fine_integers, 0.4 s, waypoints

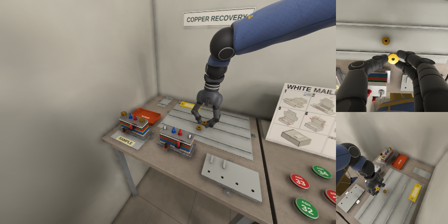R 628 -120 93, 1 0 -100, -37 -93 -1, 18, tips 0 -20 176, 15 21 178, -15 19 177. Base. Head 7 34. Camera 143 7 470, 82 10 -56, 12 -99 0
62764,-12001,9310,-30802,5931,-71,1783,0,-2043,17585,1517,2066,17785,-1517,1913,17735,0,0,0,1172,5935

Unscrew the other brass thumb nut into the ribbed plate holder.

64495,-17139,5465,-31418,-41,-47,303,0,-995,17218,1517,1168,17493,-1517,1131,17449,-17,6,2,1171,5937
